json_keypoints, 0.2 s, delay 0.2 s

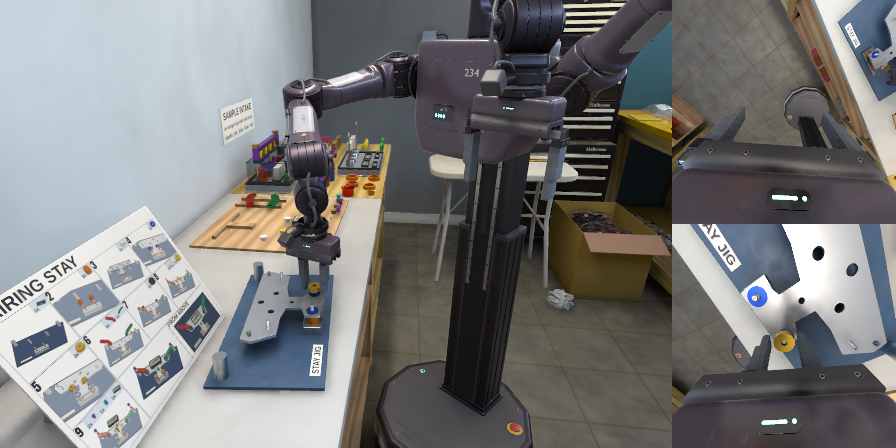R 527 -71 939, 0 0 -100, 34 -94 0, 37. L 461 305 1248, 0 0 -100, 0 -100 0, 110. Base. Camera 1055 595 1441, -61 -69 -39, -74 67 -2
{"right": {"points": [527.0, -71.6, 1059.1, 517.0, -44.3, 939.2, 536.6, -98.1, 939.0]}, "left": {"points": [460.8, 305.0, 1367.5, 460.6, 239.9, 1247.6, 460.6, 369.9, 1247.4]}, "base": [0.0, 0.0, 0.000]}

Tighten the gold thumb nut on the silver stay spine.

{"right": {"points": [527.8, -71.5, 1059.1, 500.0, -62.6, 939.3, 554.3, -80.8, 939.0]}, "left": {"points": [460.2, 304.8, 1367.4, 460.1, 239.7, 1247.4, 460.1, 369.7, 1247.4]}, "base": [0.1, 0.0, 0.000]}
